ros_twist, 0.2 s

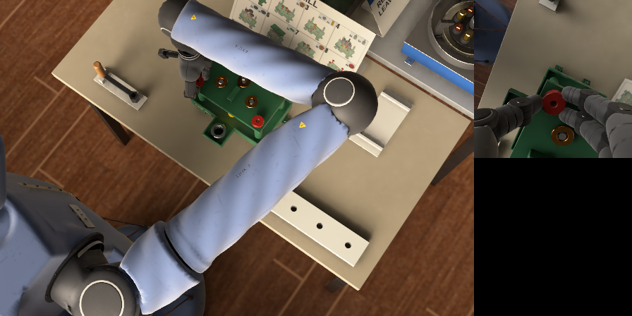R 622 31 981, -1 1 -100, 92 38 0, 22, tips 0 -25 176, 15 21 177, -15 19 177. Base. Camera 196 -504 2509, 19 20 -96, 59 -81 -5

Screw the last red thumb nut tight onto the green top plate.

twist: {linear: {x: -0.001, y: 0.003, z: -0.002}, angular: {x: 0.01, y: 0.00, z: 0.14}}
gripper: {position: 0.025}
thumb: {thumb_x: 0.000, thumb_y: -0.010, thumb_z: 0.002}
index: {index_x: 0.000, index_y: 0.020, index_z: 0.001}
middle: {middle_x: 0.000, middle_y: 0.020, middle_z: 0.000}
cmd_vel: {linear: {x: 0.000, y: 0.000}, angular: {z: 0.00}}
